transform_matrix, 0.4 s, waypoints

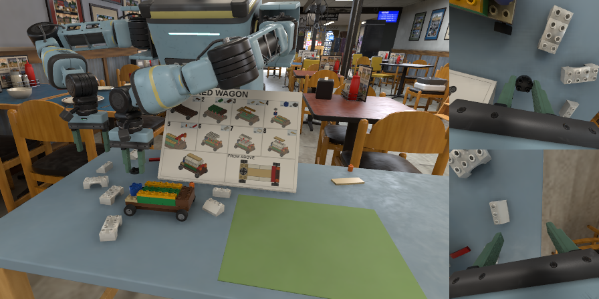R 336 -294 63, -1 0 -100, 31 -95 -1, 81. L 390 -92 47, 1 0 -100, 23 -97 0, 31. Base. Camera 982 383 401, -88 -29 -37, -32 95 2
right matrix: 0.949 0.314 -0.010 0.336 0.315 -0.949 0.005 -0.294 -0.008 -0.007 -1.000 0.063; gripper: 0.081
left matrix: 0.973 0.229 0.006 0.390 0.229 -0.973 -0.003 -0.092 0.005 0.005 -1.000 0.047; gripper: 0.031
base: 0.000 0.000 0.000

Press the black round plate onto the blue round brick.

right matrix: 0.949 0.314 -0.010 0.336 0.315 -0.949 0.004 -0.294 -0.008 -0.007 -1.000 0.063
left matrix: 0.977 0.213 0.006 0.456 0.213 -0.977 -0.005 -0.040 0.005 0.006 -1.000 0.085; gripper: 0.020
